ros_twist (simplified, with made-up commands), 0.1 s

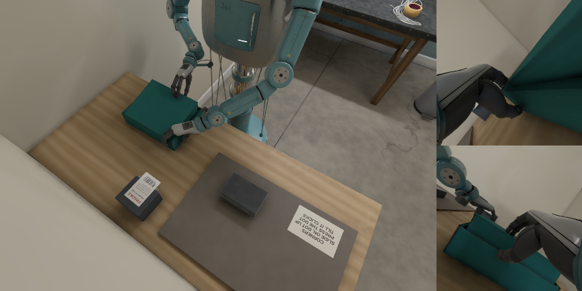R 387 -105 104, 60 20 -77, 79 0 61, 49, tips 15 17 124, 21 79 126, 4 82 126. L 588 -4 51, 42 -29 -86, -66 55 -51, 50, tips 15 -14 124, 21 -80 126, 4 -79 125. Base. Camera 942 468 922, -43 -30 -85, -55 84 -1

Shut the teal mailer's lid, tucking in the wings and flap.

right_twist: {linear: {x: -0.015, y: -0.043, z: -0.064}, angular: {x: 0.00, y: 0.00, z: 0.00}}
right_gripper: {position: 0.049}
right_thumb: {thumb_x: 0.000, thumb_y: 0.000, thumb_z: 0.000}
right_index: {index_x: 0.000, index_y: 0.000, index_z: 0.000}
right_middle: {middle_x: 0.001, middle_y: -0.017, middle_z: -0.007}
left_twist: {linear: {x: 0.000, y: 0.000, z: 0.000}, angular: {x: 0.00, y: 0.00, z: 0.00}}
left_gripper: {position: 0.050}
left_thumb: {thumb_x: 0.000, thumb_y: 0.000, thumb_z: 0.000}
left_index: {index_x: 0.000, index_y: 0.010, index_z: -0.002}
left_middle: {middle_x: 0.000, middle_y: 0.000, middle_z: 0.000}
cmd_vel: {linear: {x: 0.000, y: 0.000}, angular: {z: 0.00}}
